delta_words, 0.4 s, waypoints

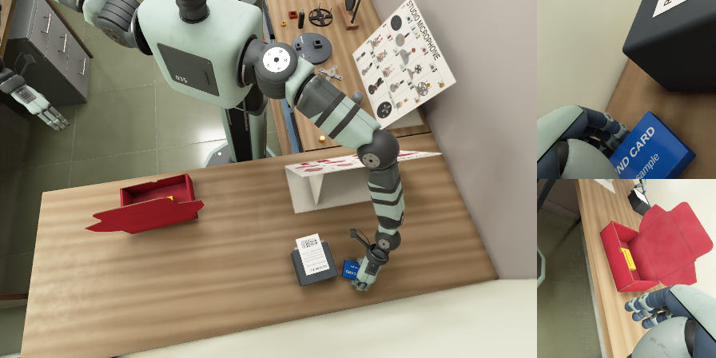R -682 749 511, 0 100 0, 75 0 -66, 81, tips 13 -8 104, 18 87 105, 3 87 105, -11 87 102. L 311 941 35, 0 100 2, 30 -2 95, 52, tips 13 -6 105, 18 -70 105, 3 -70 105, -11 -71 102. Base. Camera 1754, 1 93 36, 100 -2 0

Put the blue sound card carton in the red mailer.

R right 0t500500501i500500500m500500500r500500500 L up 7 tipaway 0 close 15t500489499i500506499m500505499r500501500 B500500500
